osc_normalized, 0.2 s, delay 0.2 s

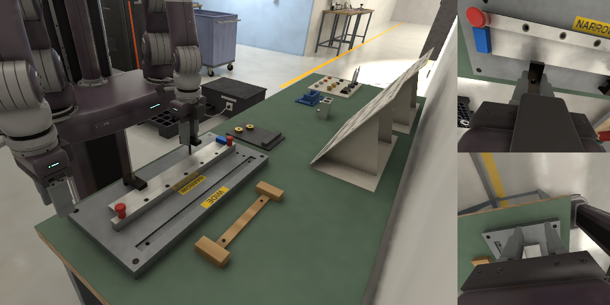R 332 -317 88, 0 0 -100, -100 -1 0, 42. L 307 58 56, -1 0 -100, 1 -100 0, 24. Base. Camera 799 -440 453, -48 69 -54, 80 60 5

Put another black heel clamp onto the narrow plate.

[0.000, 0.000, 0.000, 0.000, 0.000, 0.000, 0.11, 0.003, 0.003, -0.028, 0.000, 0.000, 0.000, 1.00, 0.000, 0.000, 0.000]
